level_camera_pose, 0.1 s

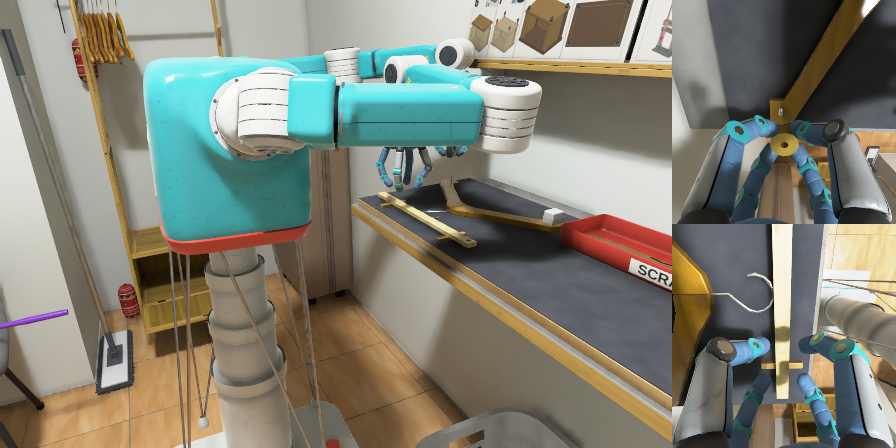R 125 284 938, -3 100 -2, -93 -2 37, 42, tips 0 -27 123, 27 0 123, 0 28 123, -27 0 123. L 259 261 1099, 0 100 -1, -35 -1 -94, 19, tips 0 17 122, 17 0 122, 0 -16 123, -16 0 123. Base. Camera 366, -2 37 93, 100 5 0
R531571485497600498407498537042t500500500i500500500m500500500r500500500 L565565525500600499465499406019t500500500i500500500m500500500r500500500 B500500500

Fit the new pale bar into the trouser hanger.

R531578484496600499408497538042t500499500r499500500 L563565529500600500464500407004t500483491i477504487m501522487r523504487
